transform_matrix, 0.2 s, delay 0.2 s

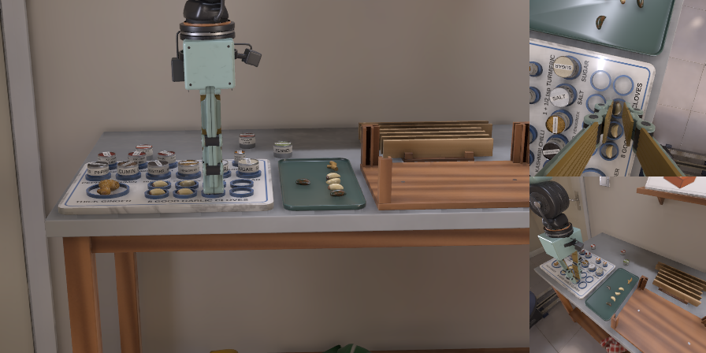R 386 -673 43, 0 0 -100, -100 -7 0, 21. Camera -1024 -741 472, 96 -1 -29, -2 -100 -1
matrix: 0.067 -0.998 0.005 0.386 -0.998 -0.067 -0.005 -0.673 0.005 -0.005 -1.000 0.043; gripper: 0.021

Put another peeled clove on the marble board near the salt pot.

matrix: 0.028 -1.000 0.002 0.393 -1.000 -0.028 0.000 -0.720 0.000 -0.002 -1.000 0.063
